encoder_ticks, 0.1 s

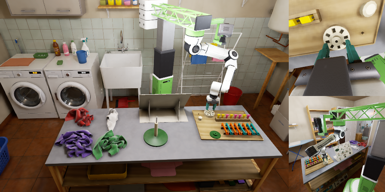R joints -76 78 130 119 -57 -64 -28, 580 88 78, 0 0 -100, -46 -89 0, 48. Torso joints 588. Base. Camera 1477 -1005 1074, -74 37 -56, 44 90 0
1179,2931,3522,3401,1402,1321,1732,48,588,0,0,2048

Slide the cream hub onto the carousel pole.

1180,2925,3526,3393,1405,1325,1735,48,588,0,0,2048
